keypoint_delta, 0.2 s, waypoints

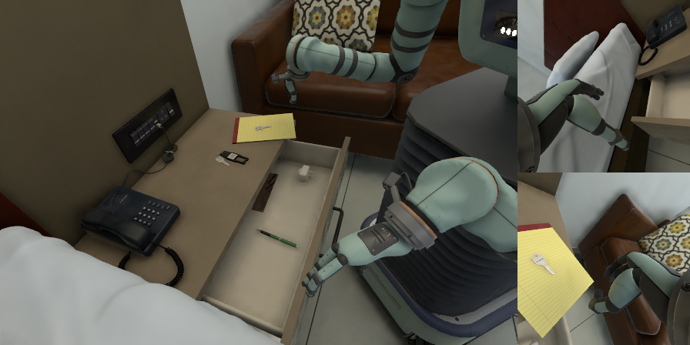R 54 434 770, -1 100 0, -17 0 98, 17, tips 14 19 91, 14 60 91, 5 37 62. L 74 402 176, -31 94 -13, 87 34 35, 81, tips 13 10 103, 18 -89 104, 3 -89 105. Camera 681, -8 69 72, 99 11 0

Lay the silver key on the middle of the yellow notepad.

R521493503501500504503500495t500499500i500500500m500500500 L500500499501501501501501501
